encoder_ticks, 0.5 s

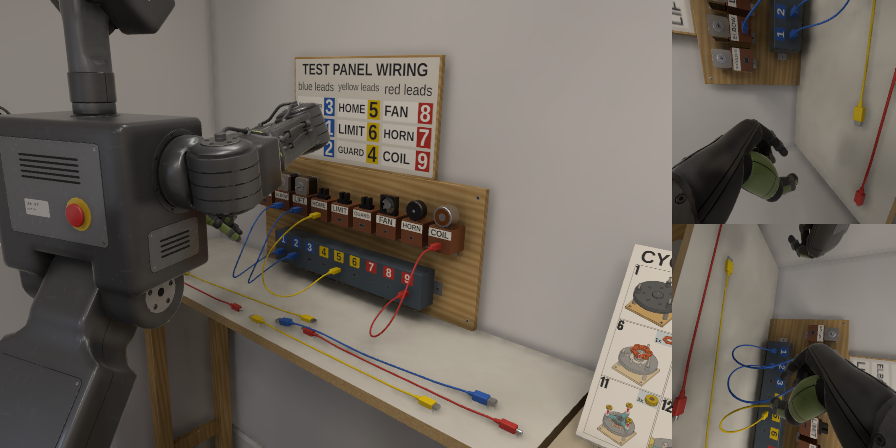R joints 98 -4 -107 116 49 -110 74, 392 16 160, 35 -62 -70, 87 49 1, 16, tips 15 25 124, 15 68 125, 7 43 74, -10 40 66, -21 39 59. L joints 103 69 -122 130 20 -57 31, 486 303 143, 47 53 -71, -74 67 0, 16, tips 15 -25 124, 16 -69 125, 6 -44 74, -10 -40 66, -21 -39 60. Torso joints 410. Base. Camera -579 -670 509, 88 40 -27, 42 -91 1
3164,2001,826,3370,2606,794,2890,16,15,25,124,15,68,125,7,43,74,-10,40,66,-21,39,59,3217,2830,663,3522,2280,1395,2405,16,15,-25,124,16,-69,125,6,-44,74,-10,-40,66,-21,-39,60,410,0,0,2048

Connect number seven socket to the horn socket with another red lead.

3140,1873,745,3257,2800,735,3154,16,15,25,124,15,69,125,7,43,74,-10,40,66,-21,39,59,3171,2836,650,3494,2226,1332,2498,16,16,-25,124,15,-69,125,6,-43,74,-10,-40,66,-21,-39,60,409,0,0,2048
